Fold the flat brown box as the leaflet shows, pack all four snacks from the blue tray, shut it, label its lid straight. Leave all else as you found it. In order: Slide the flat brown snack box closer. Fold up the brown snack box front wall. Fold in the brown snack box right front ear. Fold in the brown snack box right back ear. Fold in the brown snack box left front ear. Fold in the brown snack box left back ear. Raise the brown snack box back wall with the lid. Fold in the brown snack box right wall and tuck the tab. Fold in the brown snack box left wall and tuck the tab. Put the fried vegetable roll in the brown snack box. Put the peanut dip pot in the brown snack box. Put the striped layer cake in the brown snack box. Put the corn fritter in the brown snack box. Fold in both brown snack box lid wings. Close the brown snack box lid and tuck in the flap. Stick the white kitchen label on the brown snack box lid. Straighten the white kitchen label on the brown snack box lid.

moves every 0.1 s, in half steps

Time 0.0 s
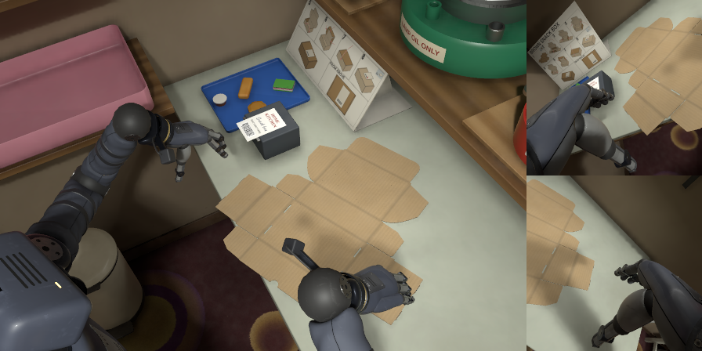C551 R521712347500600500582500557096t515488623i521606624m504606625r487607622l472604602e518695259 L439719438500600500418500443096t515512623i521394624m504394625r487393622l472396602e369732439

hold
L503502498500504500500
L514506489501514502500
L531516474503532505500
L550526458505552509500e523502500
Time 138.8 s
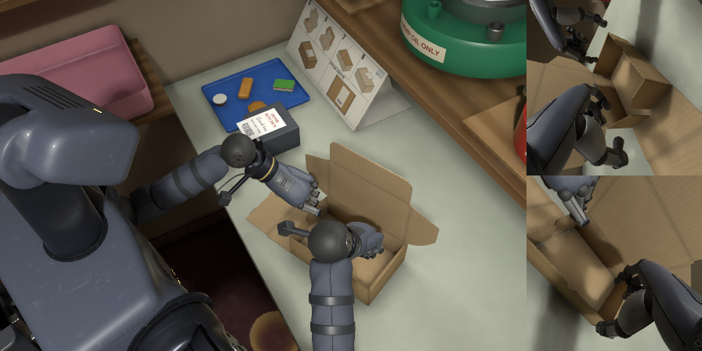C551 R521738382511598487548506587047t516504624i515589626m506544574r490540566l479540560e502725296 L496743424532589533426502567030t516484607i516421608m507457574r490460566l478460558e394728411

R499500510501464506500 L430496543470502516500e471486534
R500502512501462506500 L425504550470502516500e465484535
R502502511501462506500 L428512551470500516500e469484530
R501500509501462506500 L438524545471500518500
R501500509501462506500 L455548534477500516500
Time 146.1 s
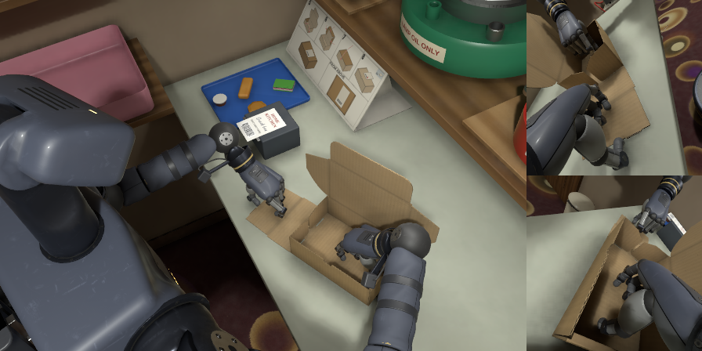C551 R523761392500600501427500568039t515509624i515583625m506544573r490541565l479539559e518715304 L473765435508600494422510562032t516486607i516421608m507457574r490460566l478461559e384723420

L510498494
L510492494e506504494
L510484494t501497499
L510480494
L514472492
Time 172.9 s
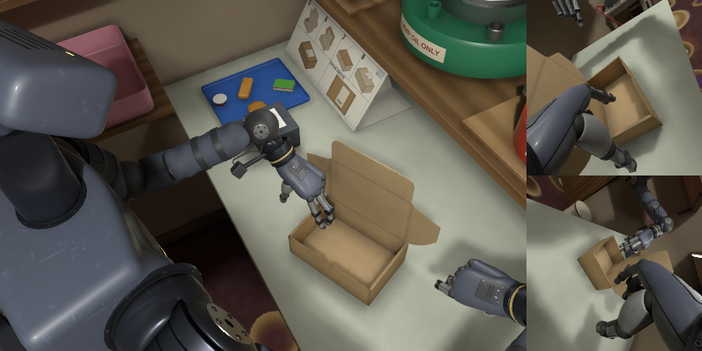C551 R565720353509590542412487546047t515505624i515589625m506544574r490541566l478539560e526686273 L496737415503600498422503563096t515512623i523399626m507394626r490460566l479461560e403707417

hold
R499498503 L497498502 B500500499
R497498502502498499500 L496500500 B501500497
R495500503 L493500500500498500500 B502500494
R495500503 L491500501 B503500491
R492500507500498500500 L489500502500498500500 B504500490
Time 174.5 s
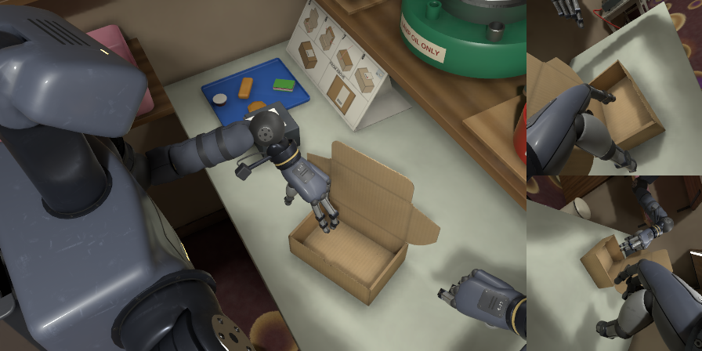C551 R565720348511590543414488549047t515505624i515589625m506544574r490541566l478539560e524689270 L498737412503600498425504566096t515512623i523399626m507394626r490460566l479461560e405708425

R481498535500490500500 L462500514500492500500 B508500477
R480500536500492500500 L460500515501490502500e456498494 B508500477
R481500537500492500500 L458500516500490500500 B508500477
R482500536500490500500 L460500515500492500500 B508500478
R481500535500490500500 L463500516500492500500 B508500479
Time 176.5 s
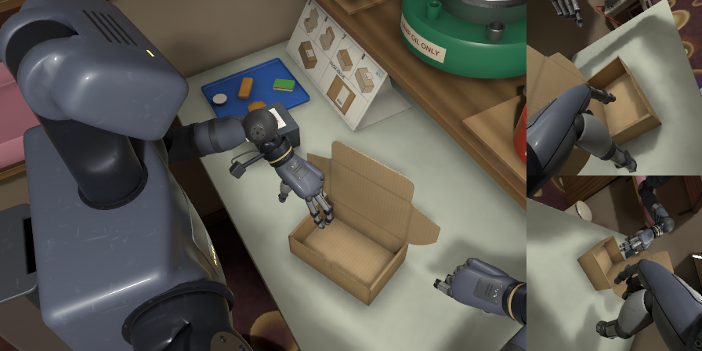C551 R565720353509590543412488546047t515505624i515589625m506544574r490541566l478539560e525691275 L495737415503600498422503563096t515512623i523399626m507394626r490460566l479461560e399701433

hold
R500500500 L489500532503484501500t500498501i501498500m500501500
L480500564504470502500t500493502i500501500m500503500r500500499l500500499
L476500576504464502500t500498501i500499500m500501500r500501500l501500500
L474502577504464502500i500498500m500501500r500500501e468490486
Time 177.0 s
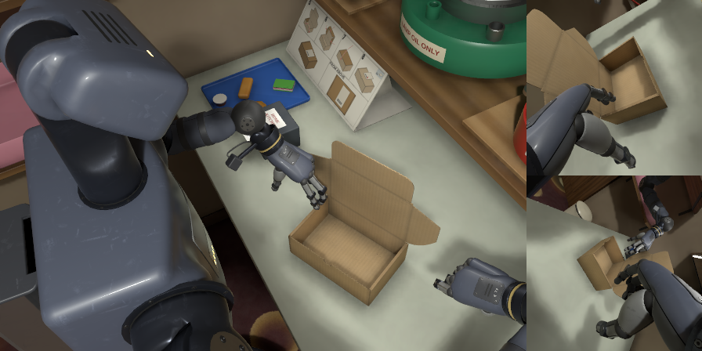C551 R565720353509590543412488546047t515505624i515589625m506544574r490541566l478539560e525691275 L491737428501600501411501545096t515508624i523398625m507396626r490460566l479461559e393699432

L476502576507464503500r500500501e474494483
L477500575507464503500e477496486
L478500576505464501500
L476502576504464502500
L476500576505464504500
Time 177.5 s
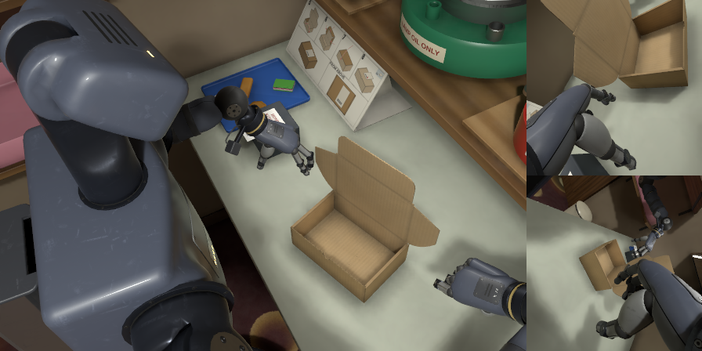C551 R565720353509590543412488546047t515505624i515589625m506544574r490541566l478539560e525691275 L484737449498600505401498512096t515510624i523398626m507396626r490460566l479461560e387697429

L477500575505464504500
L477500575507464503500
L477500575507464503500e506508487
L476502576507464503500e510510489
L478502576505464501500
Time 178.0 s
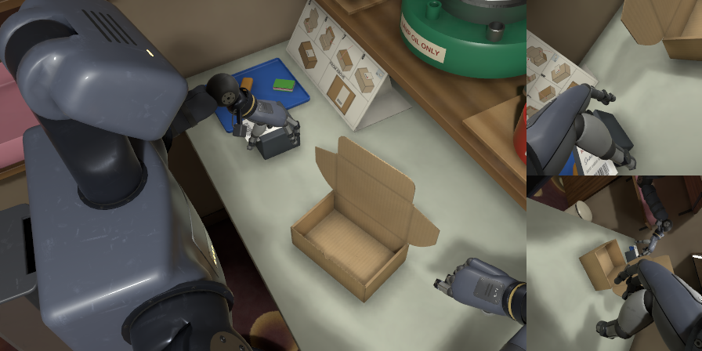C551 R565720353510590543412488546047t515505624i515589625m506544574r490541566l478539560e525690275 L478738470493599508403495477096t515510624i523398626m507396626r490460566l479461560e388699426

L478500576504464502500
L477500577505464504500
L476500576507464503500
L477500575507464503500
L477500575507464503500
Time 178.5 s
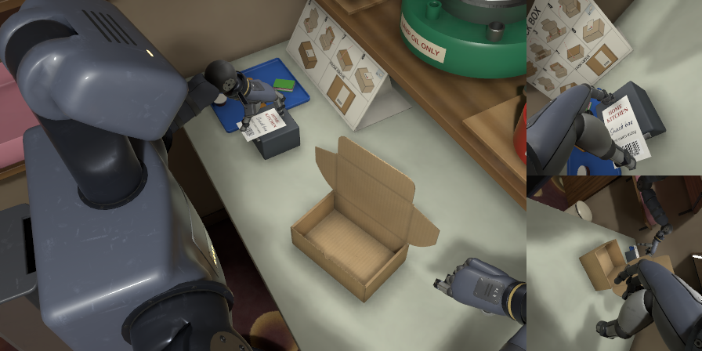C551 R565720353509590543412488546047t515505624i515589625m506544574r490541566l478539560e525691275 L472738489488599509415495448096t515510624i523398626m507396626r490460566l479461560e393701428

L478500576507464503500
L478500576505464504500
L477500575504464502500
L477500575505464501500
L476502576507464503500
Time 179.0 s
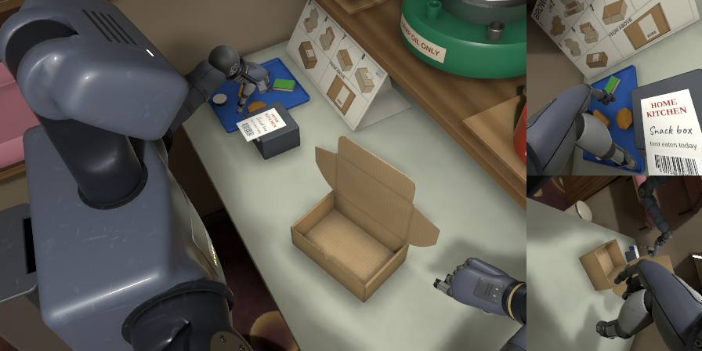C551 R565720353510590543412488546047t515505624i515589625m506544574r490541566l478539560e525691275 L465738512483598508440496420096t515510624i523398626m507396626r490460566l479461560e402702433

L477500577505464504500
L478500576505464504500
L478500576507466503500
L477502575507466503500
L476500576507464503500
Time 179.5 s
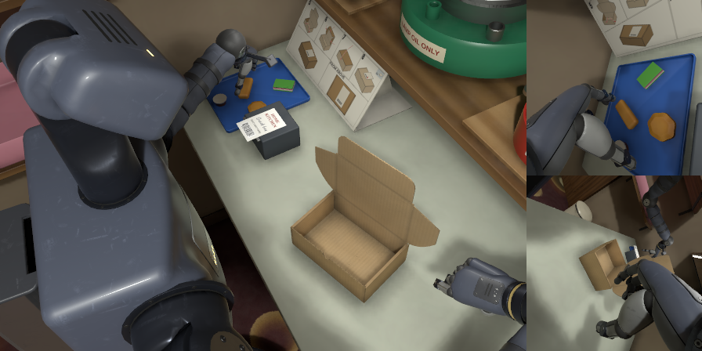C551 R565720353510590543412488546047t515505624i515589625m506544574r490541566l478539560e525691275 L458738534478597505471498404096t515510624i523398626m507396626r490460566l479461560e413700442

L480500571505466504500
L488498542504480502500
L497498514
hold
hold
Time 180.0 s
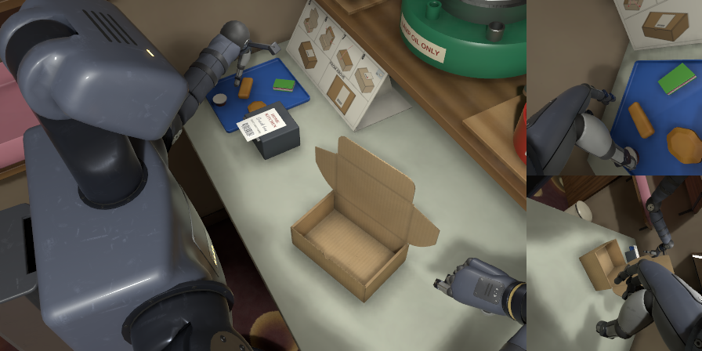C551 R565720353509590543412488546047t515505624i515589625m506544574r490541566l478539560e525691275 L456738541476597504483500401096t515510624i523398626m507396626r490460566l479461560e420696448

L501500497500500500500
hold
L501516509t500502500i500496499m500498500
L502540522
L503554528
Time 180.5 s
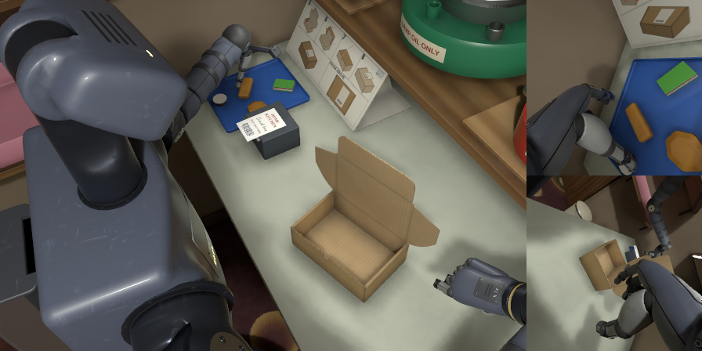C551 R565720353510590543412488546047t515505624i515589625m506544574r490541566l478539560e525691275 L456744544476597504483499401096t515512623i523395625m507394626r490460566l479461560e422696449

L504560526
L501556518
L501550506
L500542500
L499532498
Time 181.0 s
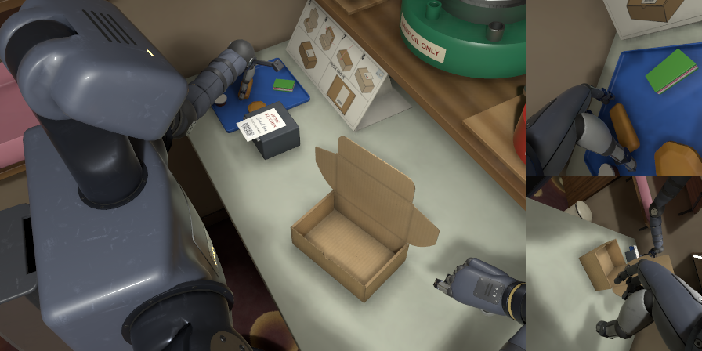C551 R565720353510590543412488546047t515505624i515589625m506544574r490541566l478539560e525691275 L457758547476597504483499401096t515512623i523394624m507394626r490460566l479461560e428694451

L499518498
L500508500
L500502500
hold
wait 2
Lt500493502i500507501m500504500
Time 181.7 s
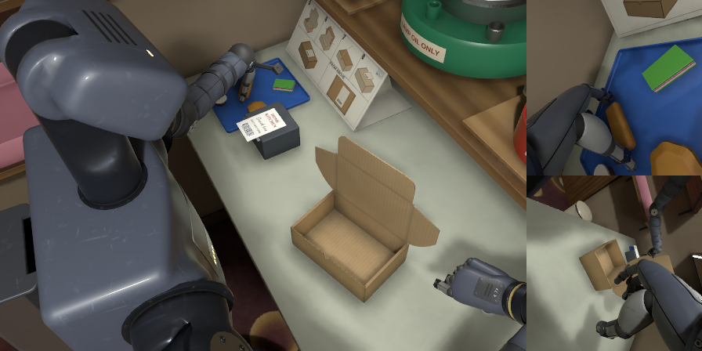C551 R565720353509590543412488546047t515505624i515589625m506544574r490541566l478539560e525691275 L457759547476597504483500401096t515511623i523395624m507394626r490460566l479461560e429694451

Lt500485502i500514501m500512500
Li500514501
Lt500493500i500501500m500511500
Lt501500502m500497500r500500499l500500499
Lt500502500i500501501r500500498l500499498
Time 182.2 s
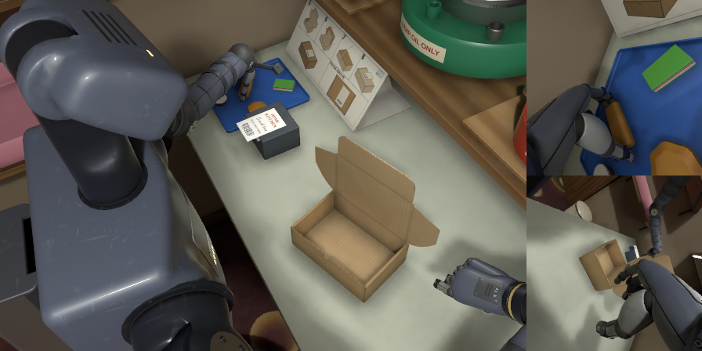C551 R565720353509590543412488546047t515505624i515589625m506544574r490541566l478539560e525691275 L457759547476597504483500401085t515503626i523403626m507403626r490460566l479461559e429694451

Lt499502499i500502500m500498500r500500497
Ll500499498
Lt500499500r500499498
Li500501500m500501500
Lm500501500
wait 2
Lt500499500
L501498502
Lm500501500
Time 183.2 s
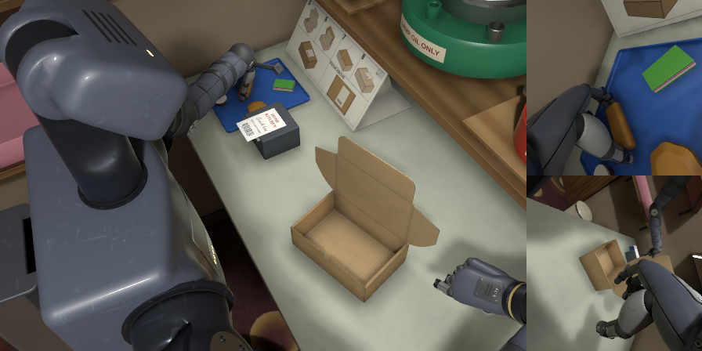C551 R565720353509590543412488546047t515505624i515589625m506544574r490541566l478539560e525691275 L457759547476597504483500401085t515504625i523405625m507403626r490459563l479460557e429694451

Lt500499500i500502500
L500500500
Lt500498500
Lm500501500
hold
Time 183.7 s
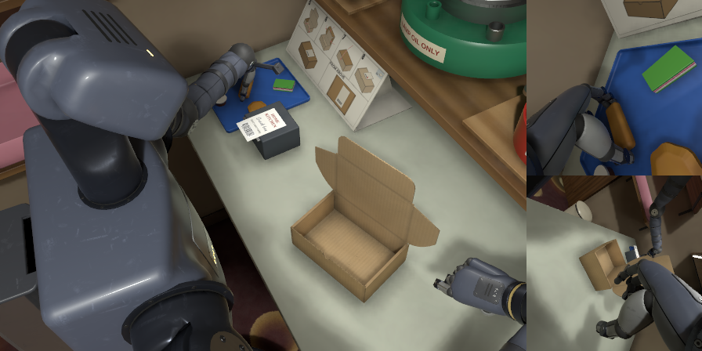C551 R565720353509590543412488546047t515505624i515589625m506544574r490541566l478539560e525691275 L457759547476597504483500401083t515503625i524406625m507404626r490459563l479460557e429694451

Li500502500
Lt500498500
hold
Li500502500m500501499
Lt500497501m500502500
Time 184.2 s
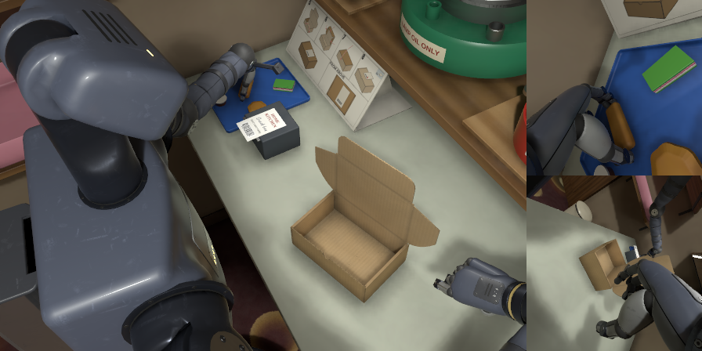C551 R565720353509590543412488546047t515505624i515589625m506544574r490541566l478539560e525691275 L457759547476597504483500401082t515503624i524407625m506405625r490459563l479460557e429694451

Li500503500
hold
L500490500
L500474500
L500450500
